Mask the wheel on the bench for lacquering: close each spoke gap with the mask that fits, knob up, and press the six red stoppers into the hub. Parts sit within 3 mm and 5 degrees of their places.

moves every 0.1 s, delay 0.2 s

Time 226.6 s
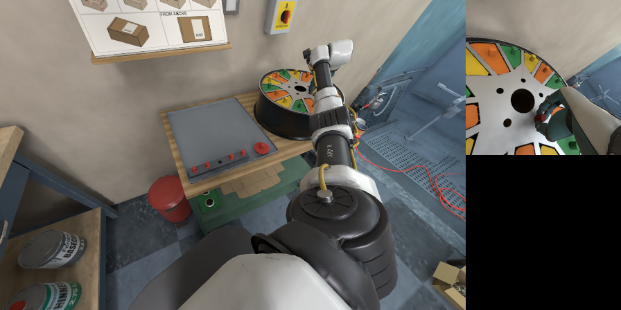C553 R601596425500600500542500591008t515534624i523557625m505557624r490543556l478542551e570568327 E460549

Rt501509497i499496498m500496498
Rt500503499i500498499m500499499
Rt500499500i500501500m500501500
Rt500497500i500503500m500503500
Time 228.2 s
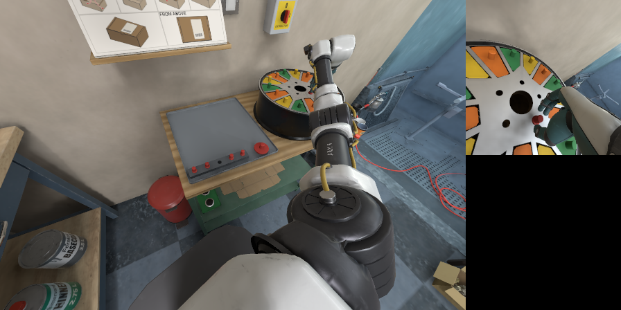C553 R600592424500600500542501591026t515526624i524567625m506567625r490540564l478540558e569567327 E460549

R453480485500496500500l500499501
R444485481500494500500
R442488479500493501500
R439491476500491500500
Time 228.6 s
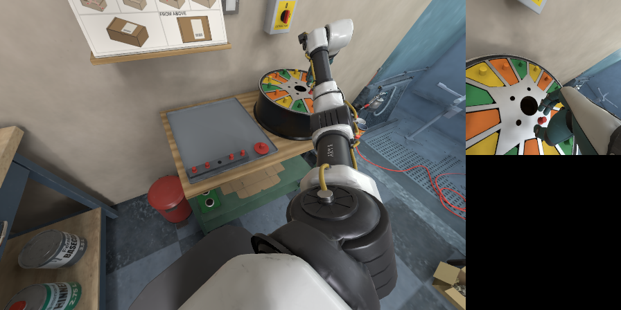C553 R586582421501600500538500592027t515526624i524567625m506568626r490540566l479539560e573570325 E460549

R439493475499490501500
R438496472499488501500
R439498471499488501500
R440501469500486501500
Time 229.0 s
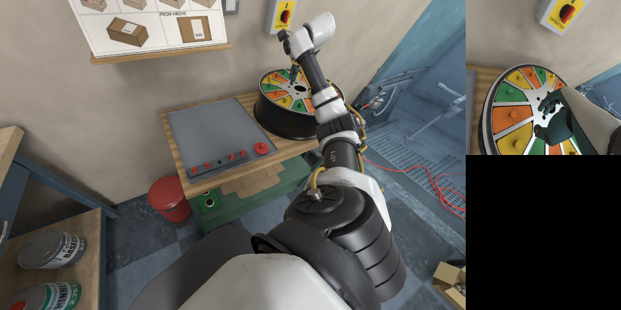C553 R565580414501600500529499596027t515526624i524567625m506568626r490540566l479539560e576572322 E460549

R440504468500485501500
R442506466500484501500
R442509464499483501500
R445511463499482500500
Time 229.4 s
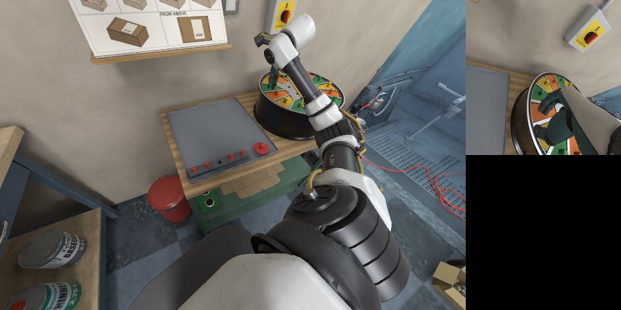C553 R543580402501600501511499599027t515526624i524567625m506568626r490540566l479539560e577575320 E460549

R448514461499482500500
R450516459500481500500
R452519457499480501500
R455521457499480501500
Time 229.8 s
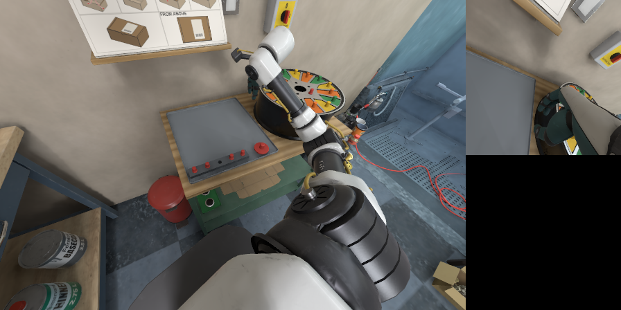C553 R521585388501600500488500599027t515526624i524567625m506568626r490540566l479539560e571585320 E460549

R458523456499480500500
R460525456500480500500
R463527455500479500500
R466529455500480500500
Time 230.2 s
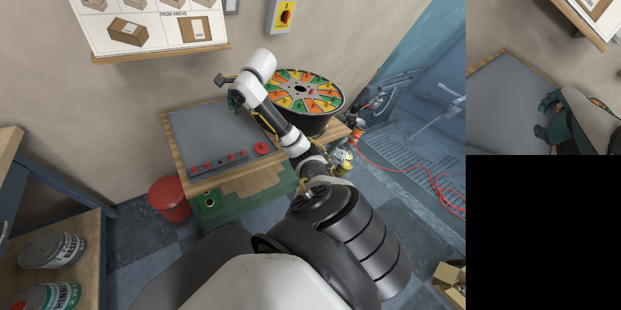C553 R502595370501600500459500591027t515526624i524567625m506568626r490540566l479539560e559603313 E460549

R469531454500480500500
R471533454500481500500
R474535455499481500500
R478533459499483500500
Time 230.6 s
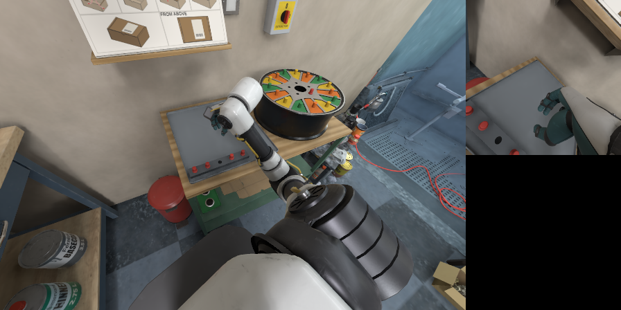C553 R491606355501600500439500579027t515526624i524567625m506568626r490540566l479539560e549615303 E460549

R483529465500486500500
R488522473500489500500
R491516480500492500500
R495509489
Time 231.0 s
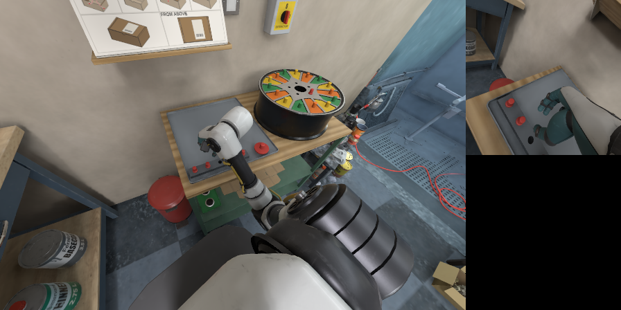C553 R482620338500600500421500561027t515526624i524567625m506568626r490540566l479539560e533629279 E460549

hold
hold
hold
hold
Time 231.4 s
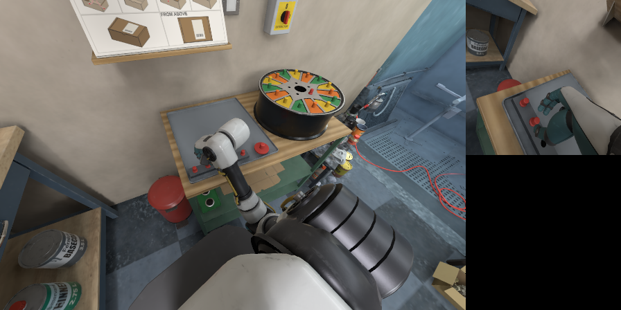C553 R480624334500600500418500557027t515526624i524567625m506568626r490540566l479539560e532630275 E460549

hold
R499498500
R499498501
hold
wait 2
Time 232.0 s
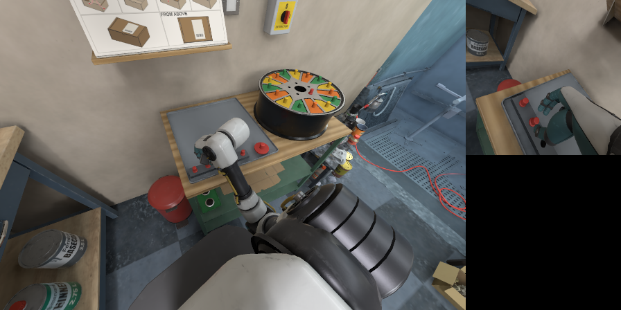C553 R480624335500600500418500557027t515526624i524567625m506568626r490540566l479539560e532630275 E460549

R500507499t500504500i500496500m500495500
R501516499
R501520498t500504500i500495500m500494500
R501516498t500504500i500495500m500494500
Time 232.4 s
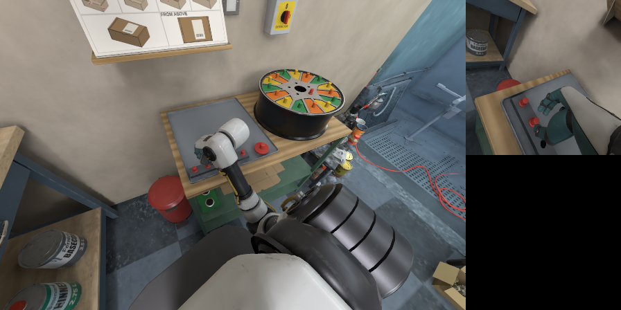C553 R480627335500600500418500557021t515529624i524564625m506564626r490540566l479539560e534630274 E460549

R500510499i500495500m500494500
R499504499t499503500i500495500m500494499
Rt499503500i500495500m500494499
Rt500499500i500498500m500499500
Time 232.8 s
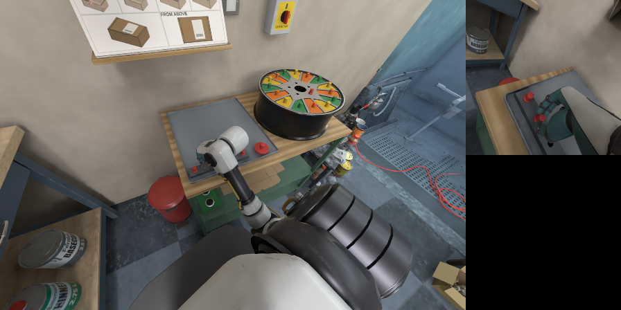C553 R481632335500600500418500557012t516532624i524559625m506558626r490540566l479539560e536631271 E460549

Rt501505499i499499499m500497499l500500499
Rt501510497i499497498m499495497r500500497l501500497
Rt501513496i499495498m499494497
Rr500500497l501501497
Rt501508498i499496499m500495498r500500497l501501497
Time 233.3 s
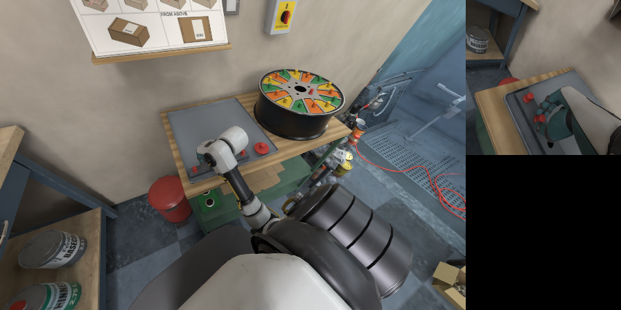C553 R480632335500600500418500557009t515533624i524557625m506557625r490540564l479539558e535631270 E460549

hold
R500498499r500500497l500500498
R500492499t501509498m500494498r500500497l500500498
R500483499t501511497i499495499l500500498
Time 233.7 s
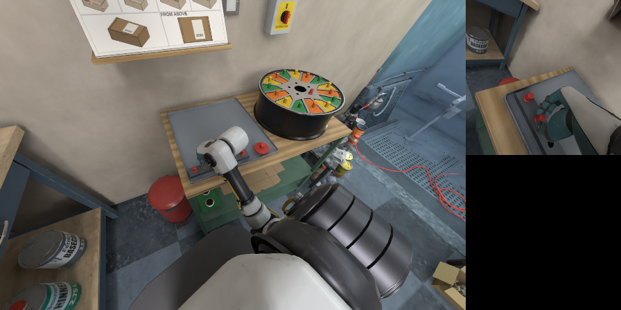C553 R480632335500600500418500557009t515534624i524557625m506557625r490540561l479540555e535631270 E460549

R500470503t501508498i499496499m500495498r500501497l500501498
R502460509500501500500
R506454521500503500500l500501499
R511454533500506500500r499501499l500501499
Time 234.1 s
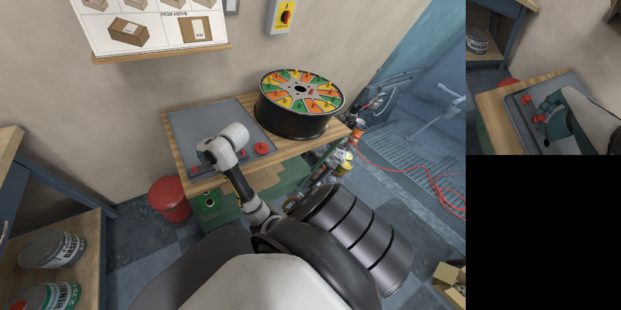C553 R481626335500600500418500557008t515534624i524558626m506557626r490540558l479540553e534630274 E460549

R516456542500508500500
R521458546500509500500
R524461546500510500500r500502499
R527463547500511501500
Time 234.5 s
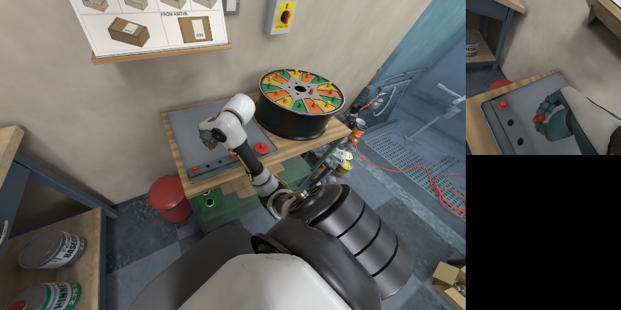C553 R485609347501600500422500563009t516534624i524558626m506557626r490542556l478541551e544620298 E460549

R530465548500511501500
R534467549501511500500
R537469549501512500500t500509497i499495498
R539472548501512500500t500511497i499494498m500494498
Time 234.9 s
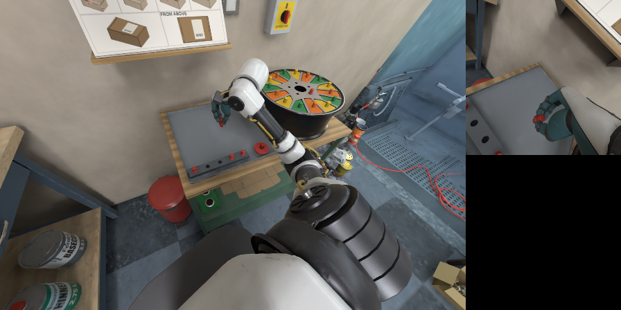C553 R497594368500600499433501574009t516534624i524558626m506557626r490543556l478541551e567593317 E460549

R542474546501512500500t500512496m500494497
R545476545501512500500t501512496i499494498
R549479544501512500500
R551482542501511500500
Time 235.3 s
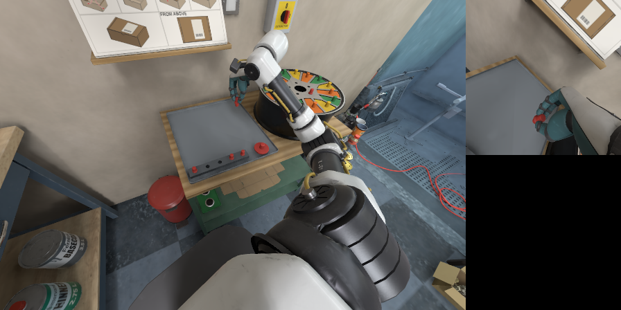C553 R510585385500600499444501583008t515534624i524557625m507557626r490543556l478541551e572583320 E460549

R554486539501510499500
R556489536500509499500
R558493532500508500500
R560497529501508500500
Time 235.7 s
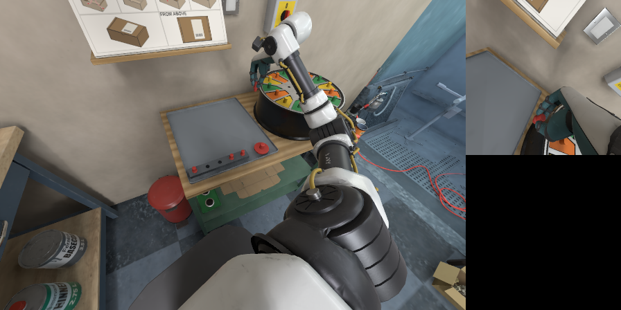C553 R533578404500600500458500591008t515534624i524557625m507557625r490543556l478541551e573574323 E460549

R562501525501507499500
R562505522501505499500
R561509518501503499500
R560513515501502499500
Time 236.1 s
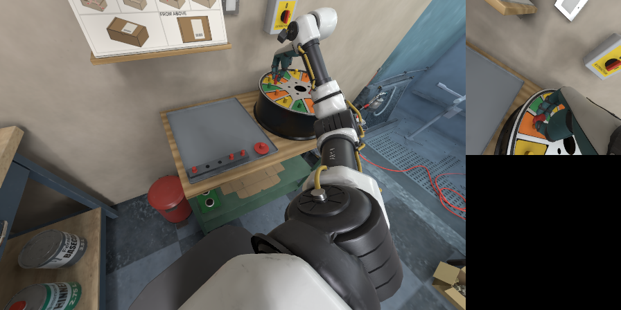C553 R553577415500600499467501594008t515534624i524557625m507557625r490543556l478541551e574569324 E460549

R553516510
R542518505
R527518502
R512518499
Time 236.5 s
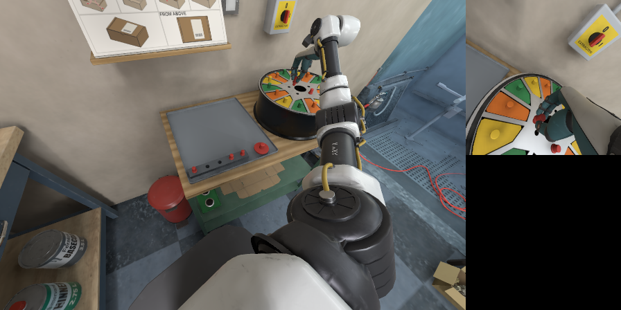C553 R577582422500600500470500595008t515534624i524557625m507557625r490543556l478541551e572564326 E460549

R502514497t501509497i499495498
R499507497t501507498i499496498m499495498
Rt501508498
hold
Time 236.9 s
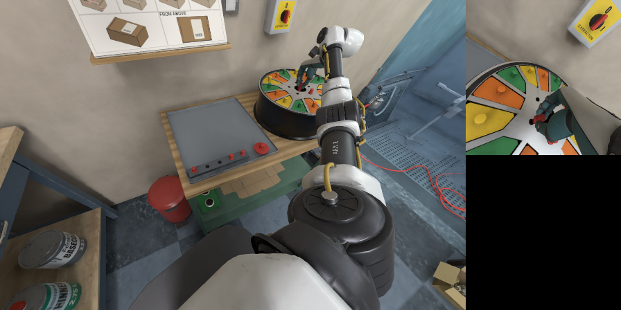C553 R584590423500600500470500595008t515534624i524557625m507557625r490543556l478541551e573564326 E460549

Ri499496499m500496498
hold
hold
R499498495
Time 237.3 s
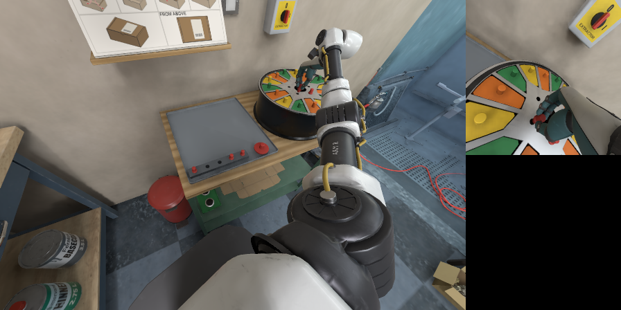C553 R584590423500600500470500595008t515533624i524557625m506556625r490543556l478541551e572564326 E460549

R499498494
hold
hold
hold
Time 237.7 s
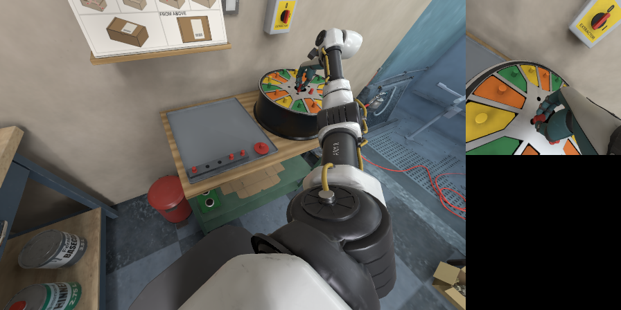C553 R584591422501600500470500595009t515534624i524557625m506556625r490543556l478541551e574565325 E460549

R499500498
R499502499
R499504499
R500503498
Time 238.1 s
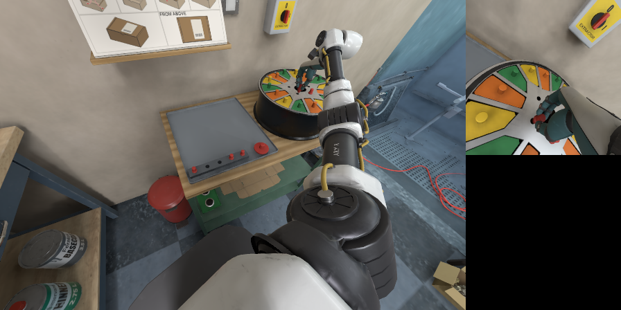C553 R584591423500600500470500595009t515534624i524557625m506556625r490543556l478541551e573565326 E460549

R500504497
R500505497
R499506497
R499505497
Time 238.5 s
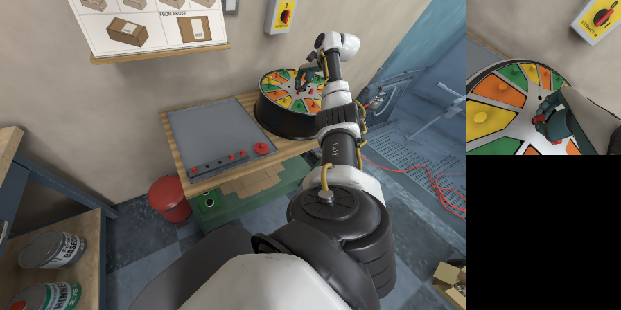C553 R584593423500600500470500595009t515534624i524557625m506556625r490543556l478541551e573565325 E460549

R499503497
hold
hold
hold
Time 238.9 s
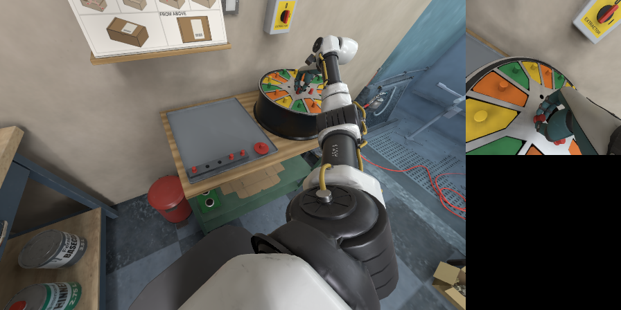C553 R584595423500600500470500595009t515533624i524557625m506556625r490543556l478541551e574566325 E460549

R500503497t501512496i499495498m500496498
R500508497t501513496m500495498
R500511497
R499514497
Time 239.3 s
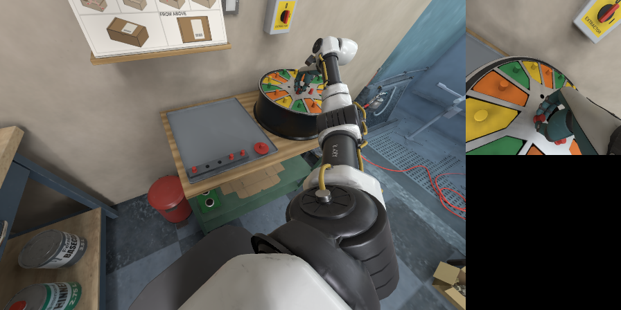C553 R584596423501600500470500595008t516533624i524557625m506556625r490543556l478541551e575567325 E460549

R499517498t500512496
R499519498
R499519498
Rt500511497
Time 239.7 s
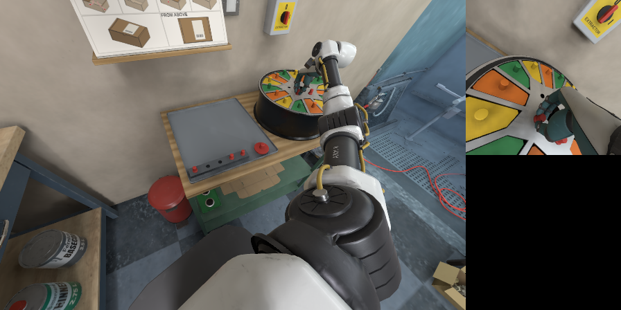C552 R585597424501600502470498595008t516533624i524557625m506556624r490543556l478541551e576567325 E460549

R498511498t500506498i499497499m500497500r500499501l500500501
R498505498r500499502l500499502
R498499498r500499503
R498494497
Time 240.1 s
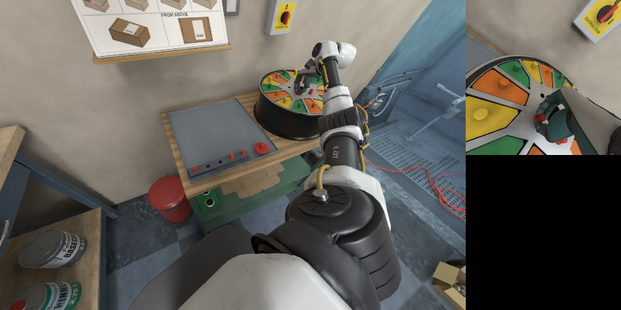C553 R585597424501600502470499595009t516532624i524557625m506556623r490542557l478541552e576567325 E460549

R499493496
R499494496t500509498m500496499l501500501
Rt500511498i499496499l501500500
Rt500512497i499495499r500500499
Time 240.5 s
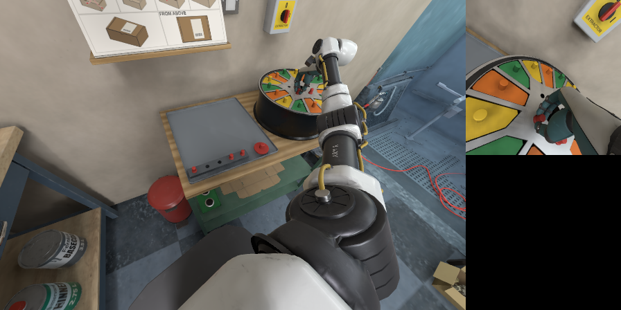C553 R584596423500600500470500595009t516532624i524557625m506555624r490542559l478540553e574566324 E460549

Rt500513496i499494498m499496498l500501499
R499498496t501514496i499493498m499494498r500501498l500501499
hold
hold
hold
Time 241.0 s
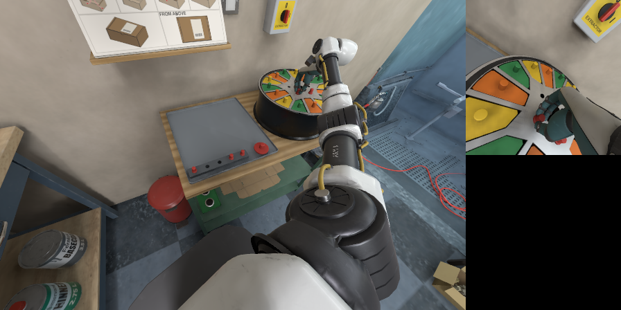C553 R584596423501600500470500595007t516533624i524557625m506553624r490543557l478541552e575567324 E460549

Ri498492497m500496498r500500499l500501499
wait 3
Rt500510497i499495498m500497499
R499497497t500503500i500499500m500499500
R498496497t500499500i500501500m500501500
R498496497t500497500i500503500m500504500
Rt500495500i500506500m500507500r500500501
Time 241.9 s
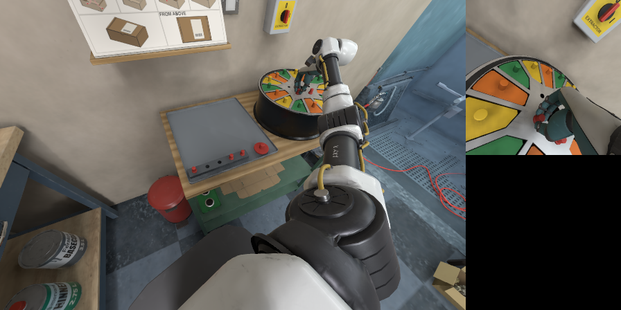C553 R584596423501600500470500595009t516532625i525557626m506553625r490543556l478542551e574566325 E460549

Rt500492499i500510500m500514500r500498504l500500503
Rt500495500i499507500m500511501r500499504l501498505
Rt500499500m500506501r500497504l501497506
Rt500502500r500498504
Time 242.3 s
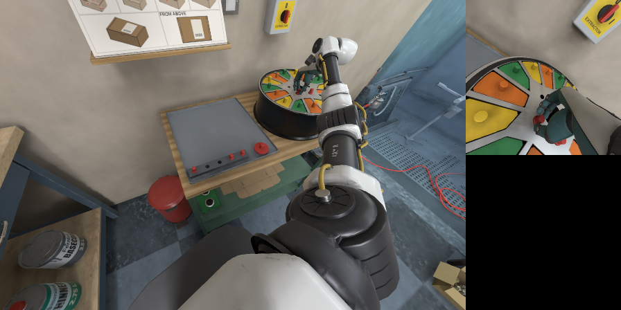C553 R584596423500600500470500595021t515527625i524563626m506561625r490542558l478542552e574566325 E460549

Rl500500502
Rr500500502l500500502
R500497497r500500502
R500495497
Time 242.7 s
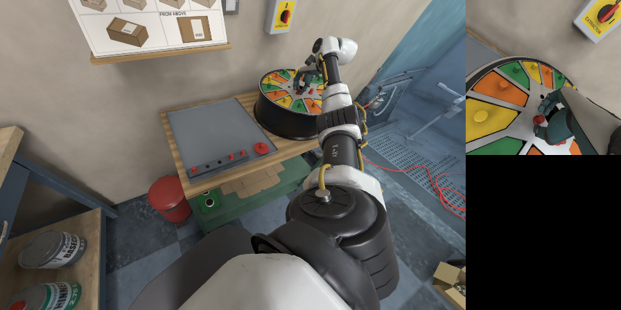C553 R584596423500600500470500595026t515526625i523567626m506567626r490539563l479540558e574566325 E460549

R500487496r500500502
R496479496500499500500r500501501
R485471495500497500500
R470471494500495500500
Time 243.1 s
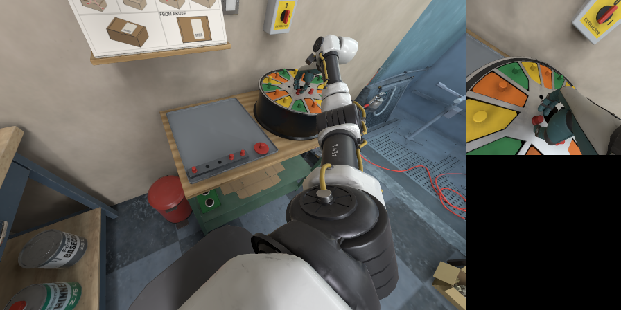C553 R584594423500600500470500595026t515526625i523567626m506567626r490539565l479539559e574566325 E460549

R454477490500493500500
R443485486500490500500
R438493481500488500500
R437497477500488501500
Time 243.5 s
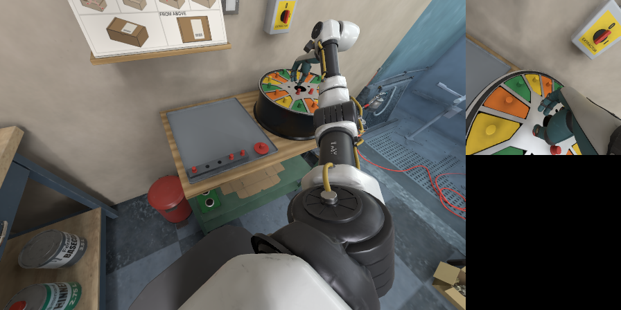C553 R574584422500600500464500593026t515526625i523567626m506567626r490540566l479539559e572565326 E460549

R437501473499488501500
R437503470499487501500
R439506468500487501500
R440508465500486501500
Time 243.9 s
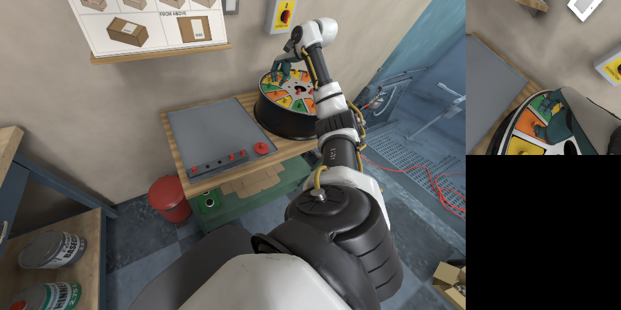C553 R550583414501600500450500587026t515526625i523567626m506567626r490540566l479539559e575570323 E460549

R443510462500487501500
R443512460499487501500
R446515458499487500500
R448516457500487500500
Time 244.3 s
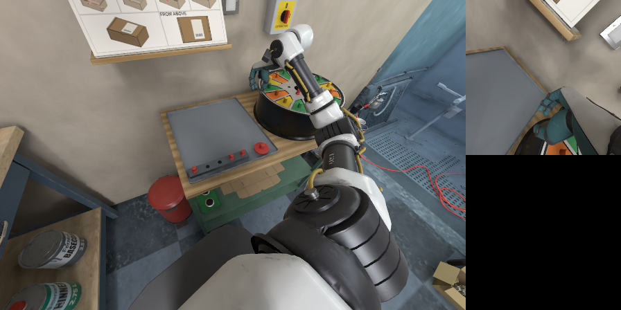C553 R527586401501600500435500576026t515526625i523567626m506567626r490540566l479539559e577575321 E460549

R451517454500487501500
R452519452500487501500
R455520451499487500500
R456522449499487500500
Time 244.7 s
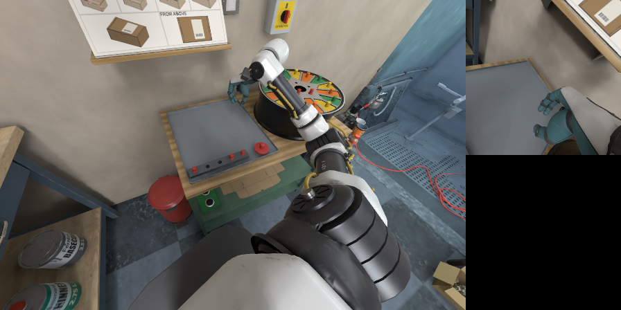C553 R505594383500600500422500562026t515526625i523567626m506567626r490540566l479539559e572587318 E460549

R459522449500488500500
R462524448500489500500
R465524449500489500500
R466525448500489500500
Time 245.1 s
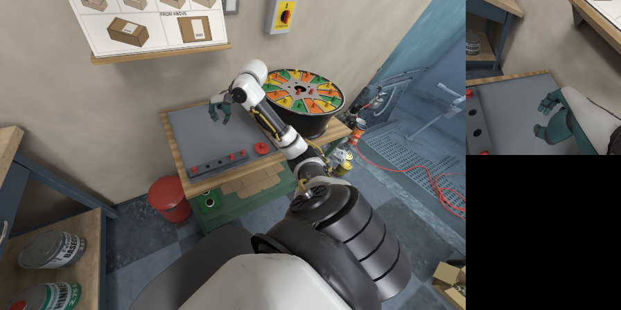C553 R490602366500600500413500550026t515526625i523567626m506567626r490540566l479539559e561601314 E460549

R469525449500489500500
R471526450499490500500
R476525455499491500500
R480522461500493500500
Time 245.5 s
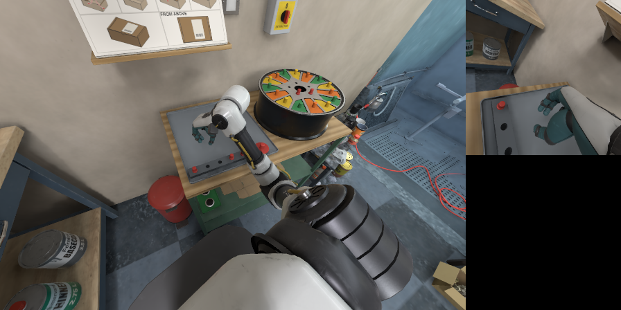C553 R477613346500600500407500537026t515526625i523567626m506567626r490540566l479539559e540619299 E460549

R485517470500495500500
R489512478500496500500
R495506488
hold
